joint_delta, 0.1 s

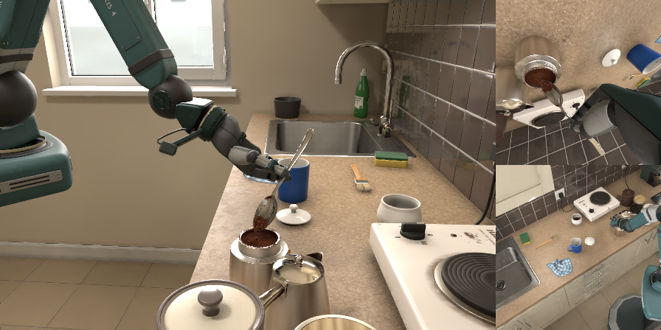R joints 53 20 132 -31 -127, 362 -464 186, 13 -99 -10, 68 17 -72, 0, tips 16 39 124, 17 52 124, 6 45 63. Torso joints 718. Camera -65 -890 412, 60 73 -33, 77 -64 -1

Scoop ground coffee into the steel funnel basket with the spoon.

R505500508467543500t500511496i502491497m500500500
